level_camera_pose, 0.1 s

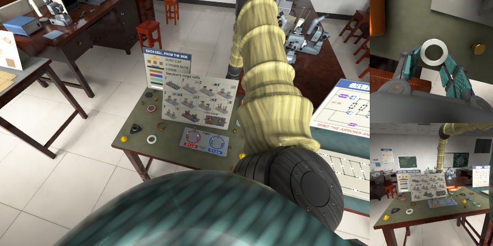R 298 819 845, 0 100 0, -96 0 28, 54. Base. Head -38 54. Camera 833, 0 81 59, 100 0 0
R575705461500600500404500528054 B500500500 E500500

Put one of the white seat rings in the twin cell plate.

R575696461500600499404500528046
